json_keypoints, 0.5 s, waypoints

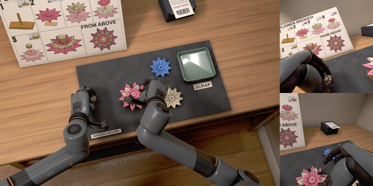R 538 -82 114, 25 38 -89, 79 -61 -4, 33, tips 17 11 124, 26 79 125, 6 44 75, -13 40 67. L 558 98 44, 35 -30 -89, -93 -23 -29, 19, tips 17 -28 124, 25 -64 125, 6 -63 124, -13 -41 60. Camera 128 -9 1280, 33 -5 -94, -12 -99 1
{"right": {"points": [508.4, -127.6, 220.8, 516.9, -65.8, 114.8, 558.9, -98.6, 112.5], "thumb": [16.7, 11.4, 123.7], "index": [26.4, 78.5, 125.2], "middle": [5.6, 43.7, 75.3], "ring": [-13.1, 40.2, 67.4]}, "left": {"points": [515.6, 134.4, 149.9, 540.0, 94.0, 37.8, 576.3, 102.9, 49.4], "thumb": [16.7, -28.1, 123.9], "index": [25.1, -64.2, 125.1], "middle": [5.6, -63.2, 123.9], "ring": [-13.3, -41.4, 60.3]}}

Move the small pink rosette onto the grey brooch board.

{"right": {"points": [509.2, -115.1, 215.9, 517.2, -52.5, 110.7, 557.6, -83.3, 107.8], "thumb": [16.8, 14.0, 123.8], "index": [26.6, 78.8, 125.2], "middle": [5.6, 43.9, 75.7], "ring": [-13.1, 40.2, 66.3]}, "left": {"points": [515.5, 134.1, 150.3, 547.1, 95.7, 40.5, 569.0, 101.1, 47.4], "thumb": [17.3, -31.4, 123.4], "index": [25.1, -61.6, 124.0], "middle": [5.6, -61.3, 122.9], "ring": [-13.3, -41.5, 60.2]}}
